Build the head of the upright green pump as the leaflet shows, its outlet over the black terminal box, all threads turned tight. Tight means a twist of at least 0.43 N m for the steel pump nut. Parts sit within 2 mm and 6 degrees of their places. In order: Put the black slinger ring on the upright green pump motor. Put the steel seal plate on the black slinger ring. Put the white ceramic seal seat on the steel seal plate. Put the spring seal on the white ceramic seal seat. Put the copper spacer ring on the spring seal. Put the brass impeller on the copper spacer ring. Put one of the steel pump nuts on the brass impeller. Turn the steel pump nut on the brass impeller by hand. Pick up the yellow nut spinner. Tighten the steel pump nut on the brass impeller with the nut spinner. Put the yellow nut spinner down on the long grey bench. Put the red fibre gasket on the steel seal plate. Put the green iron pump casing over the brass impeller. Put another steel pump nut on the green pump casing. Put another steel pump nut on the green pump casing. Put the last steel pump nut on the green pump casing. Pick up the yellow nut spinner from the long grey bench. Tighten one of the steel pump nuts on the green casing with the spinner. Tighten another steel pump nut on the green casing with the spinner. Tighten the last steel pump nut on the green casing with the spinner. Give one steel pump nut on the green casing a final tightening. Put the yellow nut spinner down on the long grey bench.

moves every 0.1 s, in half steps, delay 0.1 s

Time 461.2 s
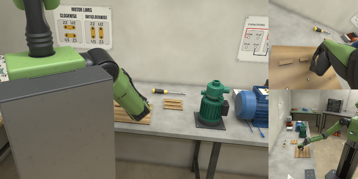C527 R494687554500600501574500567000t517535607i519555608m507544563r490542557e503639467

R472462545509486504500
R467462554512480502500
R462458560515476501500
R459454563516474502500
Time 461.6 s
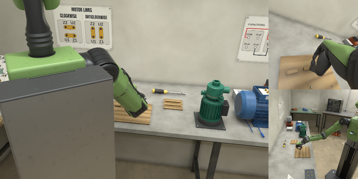C527 R489679563497600507569497572000t517535607i519555608m507545562r489543556e500637471

R457448567521474502500
R456440569522474500500
R456436569522472498500
R455432566524474499500
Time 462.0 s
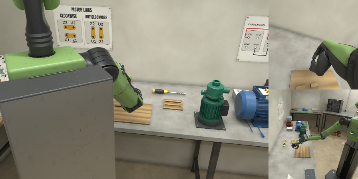C527 R480668577494598519554487583000t517535607i519555608m507545562r489543556e495634477

R457428563525474497500
R460426560526476495500
R461422558526476495500
R462420554526478495500
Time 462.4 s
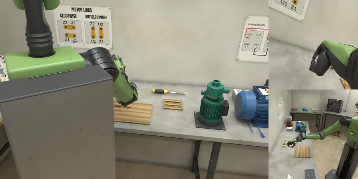C527 R471653591492594534537471588000t517535607i519555608m507545562r489543556e489630483

R462416550526480493500
R465416547527480491500
R466412545529482492500
R467410541529484492500
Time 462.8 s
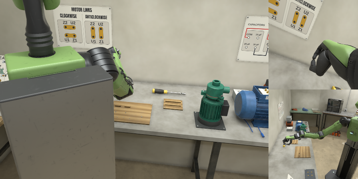C527 R463635603490586550522453586000t517535607i519555608m507545562r489543556e484625489

R471414536527486491500
R476422529525488490500
R482442519519492495500
R490472509
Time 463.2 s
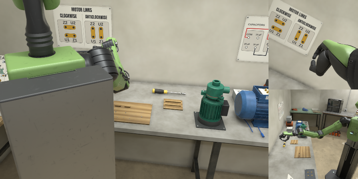C527 R457617611489576564510437577000t517535607i519555608m507545562r489543556e479619494

R497492501
hold
hold
B500500502
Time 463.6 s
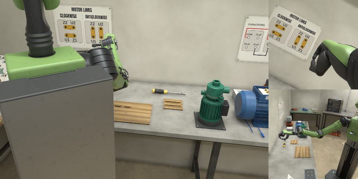C527 R456613612489573567508433574000t517535607i519555608m507545562r489543556e479618495

R500500500 B500500508
B500500517
B500500527
R496500500 B500500536
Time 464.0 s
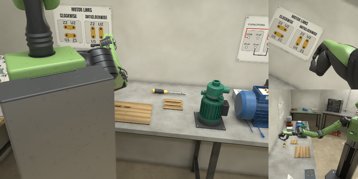C527 R451613612487573567506433574000t517535607i519555608m507545562r489543556e476618495

B500500545
R496500499 B500500552
R498500499501500498500 B500500559
R498500499 B500500565
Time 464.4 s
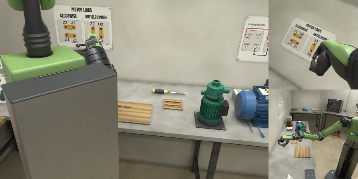C527 R423614612479573565497434575000t517535607i519555608m507545562r489543556e462618499

B500500571
R496498499 B500500575
B500500580
B500500583
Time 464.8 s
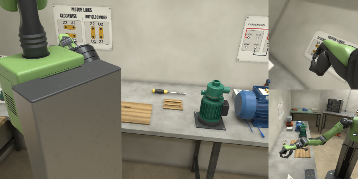C527 R378614603467573559482433572000t517535607i519555608m507545562r489543556e439618501

B500500585
B500500585
B500500585
B500500585
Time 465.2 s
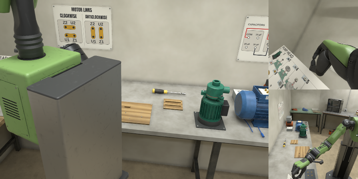C527 R321614578452574548463433565000t517535607i519555608m507545562r489543556e405618495

B500500583
B500500579
R501500498499500502500 B500500575
B500500570
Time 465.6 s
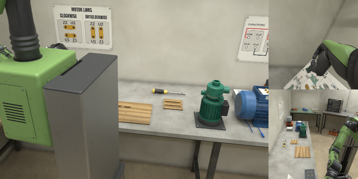C527 R284614548443574537450433555000t517535607i519555608m507545562r489543556e386618486

B500500564
R500498500 B500500557
B500500550
R502500501 B500500542
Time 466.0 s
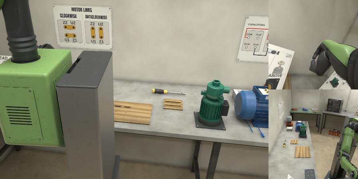C527 R256614515437573525441433545000t517535607i519555608m507545562r489543556e368618474

B500500533
R501500503 B500500524
R501498503 B500500515
R503500503
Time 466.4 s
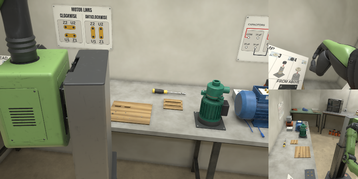C527 R244614496434573519436433539000t517535607i519555608m507545562r489543556e360618466

R502500501500500500500 B498500501
B494500499
B489500500
B485500500
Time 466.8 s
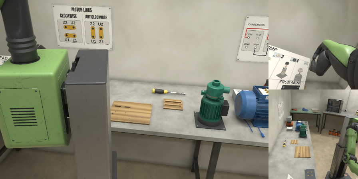C527 R243614494434573518436433538000t517535607i519555608m507545562r489543556e360618465

B480500500
B476500500
B472500500
B468500500
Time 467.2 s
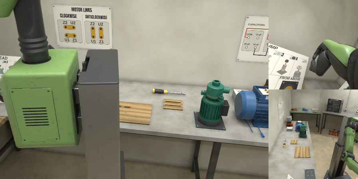C527 R253614495434573518436433538000t517535607i519555608m507545562r489543556e371618466

B463500500
B460500500
B456500500
B452500499
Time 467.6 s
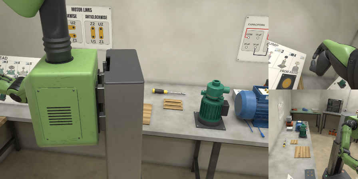C527 R268613496434573518436433538000t517535607i519555608m507545562r489543556e387618468

B449500499
B446500500
B442500500
B439500500
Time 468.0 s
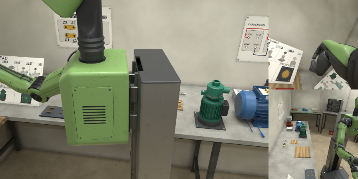C527 R287614498434573518436433538000t517535607i519555608m507545562r489543556e404618469

B436500500
B434500500
B431500500
B430500500
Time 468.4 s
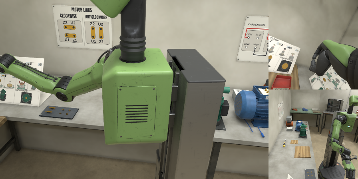C527 R317614500434573518436433538000t517535607i519555608m507545562r489543556e437618472

B428500500
B426500500
B424500499
B423500499
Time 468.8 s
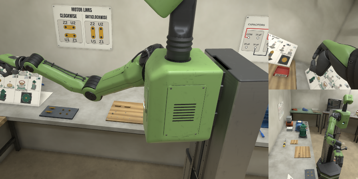C527 R348614502434573518436433538000t517535607i519555608m507545562r489543556e468618474

B422500500
R500500500 B422500500
B422500500
B421500500
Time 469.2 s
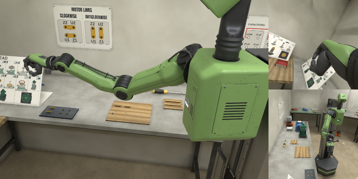C527 R381613505434573518436433538000t517535607i519555608m507545562r489543556e501618477

B421500500
B422500500
B422500499
B423500500
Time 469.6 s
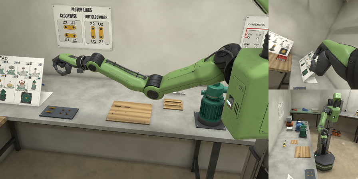C527 R409613507434573518436433538000t517535607i519555608m507545562r489543556e526618478

B425500500
B426500500
B427500499
B428500499
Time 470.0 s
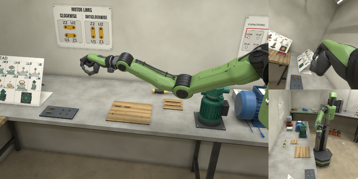C527 R441613510434573518436433538000t517535607i519555608m507545562r489543556e557618481

B431500500
B434500500
B436500500
B439500500
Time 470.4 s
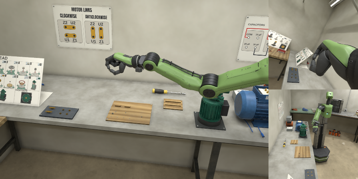C527 R471613512434573518436433539000t517535607i519555608m507545562r489543556e587618483

B442500500
B445500500
B448500500
B452500500
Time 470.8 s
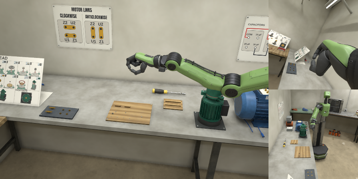C527 R495613514434573518436433539000t517535607i519555608m507545562r489543556e611618485

B455500500
B459500500
B463500500
B467500500
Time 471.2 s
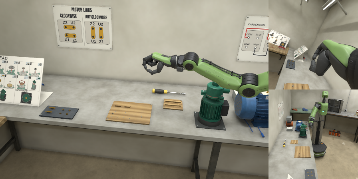C527 R514613516434573518436433539000t517535607i519555608m507545562r489543556e630619486

B471500500
B475500500
B480500499
B484500499
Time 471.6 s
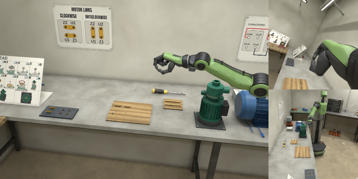C527 R527613517434573518436433539000t517535607i519555608m507545562r489543556e643618487

B489500500
B493500500
hold
B500500493
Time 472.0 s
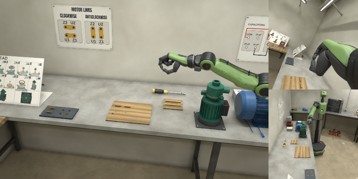C527 R532613517434573518436433539000t517535607i519555608m507545562r489543556e648618488

B500500481
R501500503 B500500467
B500500455
R505498504500500500500 B500500444
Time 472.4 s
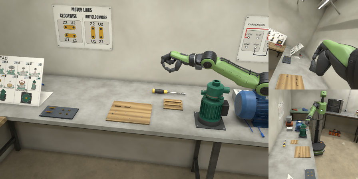C527 R537614526435573522438433542000t517535607i519555608m507545562r489543556e652618492

R502500501 B500500435
R502500501 B500500428
B500500423
B500500421
